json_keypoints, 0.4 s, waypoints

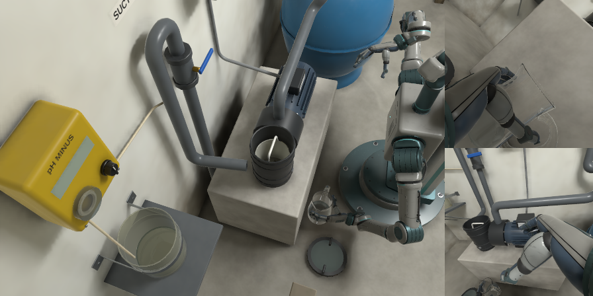R 272 -87 782, 22 69 -68, 97 -26 6, 93, tips 15 -10 122, 21 103 119, 4 105 123, -13 105 119, -28 101 98. L 341 264 159, 76 -65 3, -65 -76 0, 93, tips 15 23 116, 21 -116 111, 4 -117 116, -13 -118 112, -28 -113 90. Camera 412 1046 1975, 24 -47 -85, -95 -28 -12
{"right": {"points": [244.8, -170.0, 863.8, 217.0, -72.2, 778.6, 326.2, -101.1, 784.9], "thumb": [14.8, -9.7, 122.0], "index": [21.3, 103.4, 119.1], "middle": [3.9, 105.1, 122.9], "ring": [-12.6, 105.4, 119.5], "little": [-28.4, 101.5, 98.4]}, "left": {"points": [250.2, 342.4, 156.1, 304.3, 221.3, 159.6, 378.0, 307.1, 159.1], "thumb": [15.0, 22.5, 115.7], "index": [21.3, -115.9, 111.5], "middle": [4.1, -117.5, 115.5], "ring": [-12.7, -117.8, 111.7], "little": [-28.2, -112.8, 89.9]}}

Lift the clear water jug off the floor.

{"right": {"points": [244.9, -170.0, 863.7, 217.1, -72.3, 778.4, 326.2, -101.1, 784.7]}, "left": {"points": [253.8, 340.7, 156.5, 307.9, 219.6, 159.8, 381.7, 305.4, 159.3], "thumb": [15.0, 17.5, 117.7], "index": [21.3, -110.9, 114.5], "middle": [4.1, -112.5, 118.5], "ring": [-12.7, -113.8, 114.7], "little": [-28.2, -107.8, 93.9]}}
